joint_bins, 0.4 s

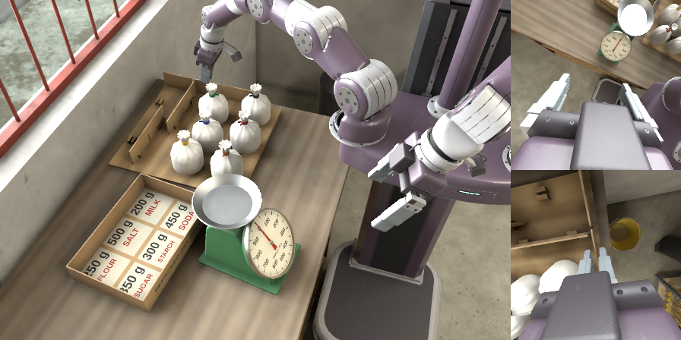R joints 122 64 10 56 10 39 -38, -220 -692 885, 0 -21 -98, -100 0 0, 15. L joints -36 12 -5 110 26 45 -58, 361 -115 1198, 10 -46 -88, -98 -22 0, 94. Torso joints 754. Base. Camera 921 -148 1862, -63 -21 -75, -31 95 -1

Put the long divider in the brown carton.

128 137 129 123 129 124 127 41 128 128 128 128 128 128 128 255 128 128 128 128
